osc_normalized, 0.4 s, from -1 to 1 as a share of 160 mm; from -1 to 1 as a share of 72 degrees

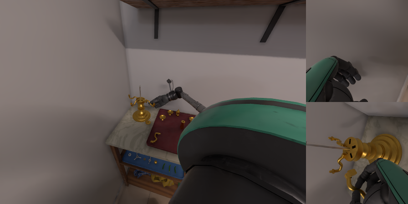R 483 -457 189, 17 98 -5, 73 -16 -66, 0, tips 18 36 106, 19 54 108, 6 45 62, -10 42 56, -22 42 51. L 268 230 -13, -3 4 -100, -100 5 3, 39, tips 15 -20 124, 21 -74 125, 4 -74 126, -12 -75 122, -28 -76 109. Base. Head -46 34. Camera 71 -64 602, 57 -59 -57, -72 -70 1

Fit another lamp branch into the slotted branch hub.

[0.187, 0.019, 0.061, 0.079, 0.095, -0.124, 1.00, 0.000, 0.000, 0.000, 0.000, 0.000, 0.000, 0.000, 0.000, 0.000, 0.000, 0.000, 0.000, 0.000, 0.000, 0.000, 0.000, 0.000, 0.000, 0.000, 0.000, 0.000, 0.19, 0.000, 0.000, 0.000, 0.000, 0.000, 0.000, 0.000, 0.000, 0.000, 0.000, 0.000, 0.000, 0.000, 0.000, 0.000, 0.000, 0.000, 0.000, 0.000, 0.000]
